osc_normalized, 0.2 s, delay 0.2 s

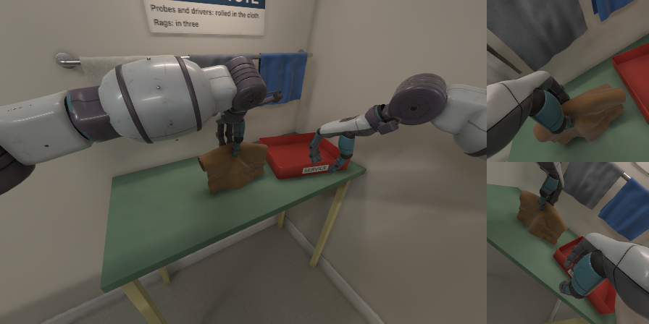R 640 -402 134, 8 3 -100, 93 36 8, 36, tips 21 30 153, 30 86 154, 6 86 155. L 785 -144 145, 1 0 -100, -97 -23 -1, 20, tips 22 -38 153, 30 -78 154, 6 -80 155. Base. Head -17 33. Camera 266 -26 437, 80 -25 -54, -29 -96 0

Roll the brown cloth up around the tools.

[0.000, 0.000, 0.000, 0.000, 0.000, 0.000, 0.40, 0.000, 0.000, 0.000, 0.000, 0.000, 0.000, 0.000, 0.000, 0.000, 0.000, 0.000, 0.000, 0.000, 0.000, 0.000, 0.90, 0.000, 0.000, 0.000, 0.000, 0.000, 0.000, 0.000, 0.000, 0.000, 0.000, 0.000, 0.000, 0.000, 0.000]
